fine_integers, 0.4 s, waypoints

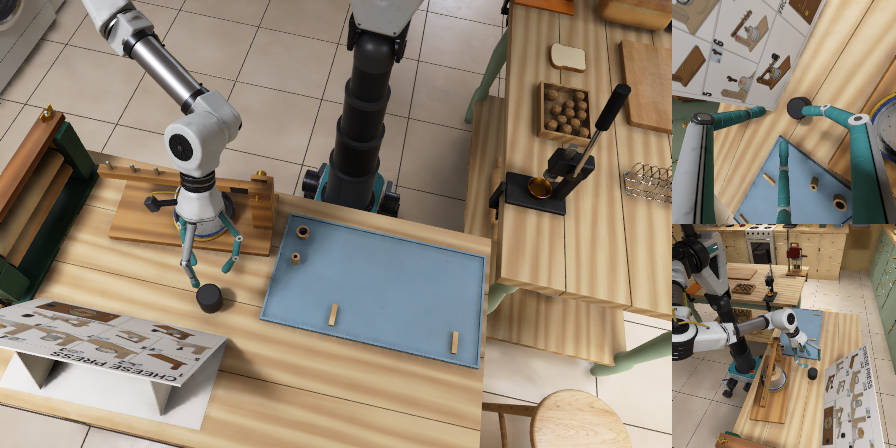R 615 -202 153, 43 9 -90, -90 1 -43, 64, tips 0 -38 199, 33 19 199, -33 19 199. Base. Camera 934 81 1079, -48 -6 -88, -26 96 8
61473,-20206,15251,-19491,19321,-3463,6379,0,-3834,19889,3304,1917,19936,-3331,1899,19930,0,0,0

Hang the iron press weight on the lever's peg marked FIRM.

63352,-20377,9050,-18180,25480,-191,6384,0,-3852,19891,3362,1943,19936,-3290,1868,19931,3,-15,1
